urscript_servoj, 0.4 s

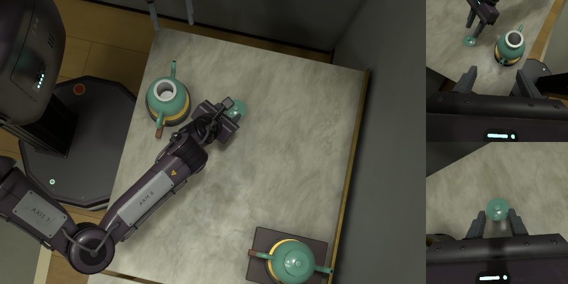R joints 60 28 -84 89 -39 -17 -110, 531 71 67, 29 56 -78, 89 -46 0, 41. L joints 40 104 -41 143 -46 18 -105, 356 210 249, 23 -54 -81, -92 -40 0, 72. Torso joints 766. Base. Camera 559 -279 1393, -4 19 -98, 97 22 1
servoj([1.0526, 0.4807, -1.4656, 1.5576, -0.6831, -0.3007, -1.9270]) # right
rq_move(159) # right
servoj([0.6995, 1.8167, -0.7159, 2.4890, -0.8106, 0.3155, -1.8359]) # left
rq_move(89) # left
set_torso([0.766])
set_base([0.000, 0.000, 0.0000])

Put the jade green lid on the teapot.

servoj([1.0376, 0.4172, -1.4850, 1.4655, -0.6464, -0.2882, -1.9610]) # right
set_base([0.000, 0.000, 0.0001])
